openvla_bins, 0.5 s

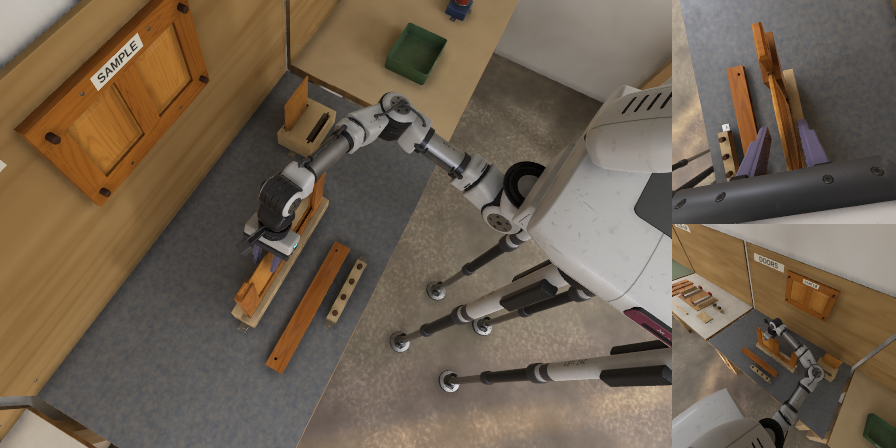R -164 88 946, -26 64 73, -88 -46 9, 36. Base. Camera 1143, 9 -37 -92

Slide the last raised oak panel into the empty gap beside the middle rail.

131 118 106 128 128 128 82 128 128 128
